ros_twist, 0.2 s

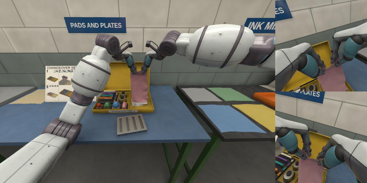R 892 -43 1121, 19 37 -91, 97 6 23, 0, tips 21 49 154, 32 63 155, 6 63 153. L 891 29 1119, 19 -37 -91, -97 7 -23, 0, tips 21 -46 154, 32 -62 155, 6 -60 153. Base. Camera 258 0 1301, 88 0 -48, 0 -100 0

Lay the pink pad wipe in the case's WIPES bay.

right_twist: {linear: {x: 0.065, y: -0.002, z: -0.074}, angular: {x: 0.00, y: -0.01, z: 0.00}}
right_gripper: {position: 0.000}
right_thumb: {thumb_x: 0.000, thumb_y: 0.000, thumb_z: 0.000}
right_index: {index_x: 0.000, index_y: 0.000, index_z: 0.000}
right_middle: {middle_x: 0.000, middle_y: 0.000, middle_z: 0.000}
left_twist: {linear: {x: 0.069, y: 0.000, z: -0.070}, angular: {x: 0.00, y: 0.00, z: 0.00}}
left_gripper: {position: 0.000}
left_thumb: {thumb_x: 0.000, thumb_y: 0.000, thumb_z: 0.000}
left_index: {index_x: 0.000, index_y: 0.000, index_z: 0.000}
left_middle: {middle_x: 0.000, middle_y: 0.000, middle_z: 0.000}
cmd_vel: {linear: {x: 0.000, y: 0.000}, angular: {z: 0.00}}
